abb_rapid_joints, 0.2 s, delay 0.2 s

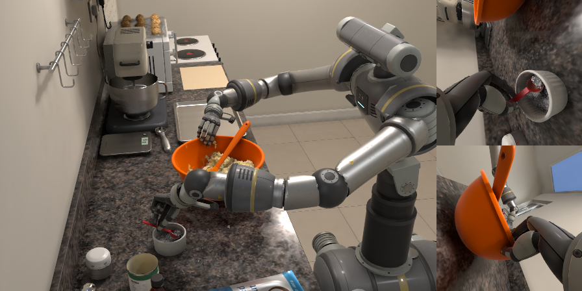R joints 65 55 -56 88 -39 48 78, 634 -161 1018, 44 55 -71, -10 81 57, 0, tips 13 29 104, 18 41 105, 4 43 105, -10 47 102, -24 41 92. L joints 85 32 -67 54 87 -49 -78, 809 219 979, 55 20 -81, -23 97 8, 7, tips 13 -29 104, 20 -48 105, 5 -49 105, -8 -36 47, -18 -35 43. Torso joints 237. Camera 766 1288 1769, -10 -88 -46, -99 13 -3
T_ROB_R: MoveAbsJ [64.8,54.8,-56.0,88.0,-39.0,48.0,78.5], vmax, fine, tool0;
T_ROB_R: g_MoveTo 0.0;
T_ROB_R: Set_thumb [13.0,29.4,104.2];
T_ROB_R: Set_index [17.6,40.6,104.6];
T_ROB_R: Set_middle [3.9,42.9,105.3];
T_ROB_R: Set_ring [-10.4,46.9,102.3];
T_ROB_R: Set_little [-23.7,40.7,91.6];
T_ROB_L: MoveAbsJ [84.9,32.2,-66.5,53.6,87.5,-49.1,-78.3], vmax, fine, tool0;
T_ROB_L: g_MoveTo 7.5;
T_ROB_L: Set_thumb [12.6,-28.7,104.4];
T_ROB_L: Set_index [19.6,-48.4,105.3];
T_ROB_L: Set_middle [5.1,-49.1,104.5];
T_ROB_L: Set_ring [-8.2,-36.3,46.6];
T_ROB_L: Set_little [-18.3,-34.8,42.8];
Set_torso [236.7];

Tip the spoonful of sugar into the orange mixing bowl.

T_ROB_R: MoveAbsJ [64.8,54.7,-56.0,87.9,-38.9,48.0,78.5], vmax, fine, tool0;
T_ROB_R: Set_thumb [16.0,39.6,101.1];
T_ROB_R: Set_index [17.6,36.8,102.8];
T_ROB_R: Set_middle [4.2,36.2,101.5];
T_ROB_R: Set_ring [-9.9,43.4,101.3];
T_ROB_R: Set_little [-23.4,40.6,91.6];
T_ROB_L: MoveAbsJ [88.7,28.5,-64.5,44.5,91.0,-55.6,-82.7], vmax, fine, tool0;
T_ROB_L: g_MoveTo 0.0;
T_ROB_L: Set_thumb [13.8,-42.0,99.8];
T_ROB_L: Set_index [18.5,-41.8,102.8];
T_ROB_L: Set_middle [4.7,-44.0,102.5];
T_ROB_L: Set_ring [-8.2,-36.0,46.7];
T_ROB_L: Set_little [-18.1,-34.8,42.8];
